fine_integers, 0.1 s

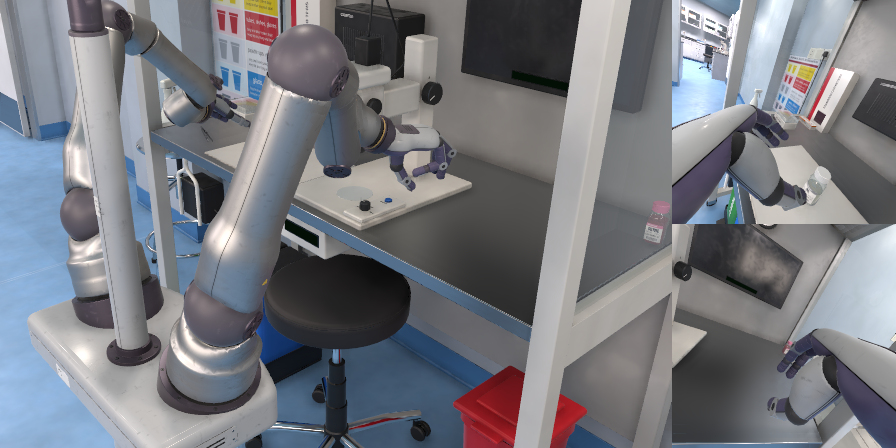R 501 -165 1040, 42 4 -91, 85 -36 38, 40, tips 16 23 137, 25 80 137, 6 80 138, -11 31 88. L 569 534 982, 84 -8 -53, -18 -97 -15, 76, tips 16 -5 137, 27 -97 138, 6 -97 138, -16 -97 134. Camera -440 -953 1528, 61 66 -44, 74 -67 1
50067,-16534,104004,23645,16394,5452,4011,1649,2324,13652,2507,7984,13747,550,7987,13787,-1088,3058,8812,56910,53361,98195,-26896,3567,-15016,7555,1631,-518,13730,2669,-9714,13821,550,-9731,13762,-1593,-9716,13417

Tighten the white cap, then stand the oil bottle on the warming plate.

done
